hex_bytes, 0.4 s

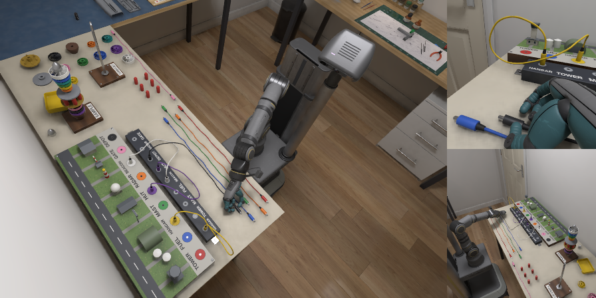R 178 981 364, 38 77 -52, -80 0 -60, 8, tips 14 25 91, 15 54 92, 5 36 63. Base. Camera 987, 11 84 53, 99 -13 0

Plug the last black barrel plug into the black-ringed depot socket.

8018AD801800800800E54800800800800800800800800800800800800
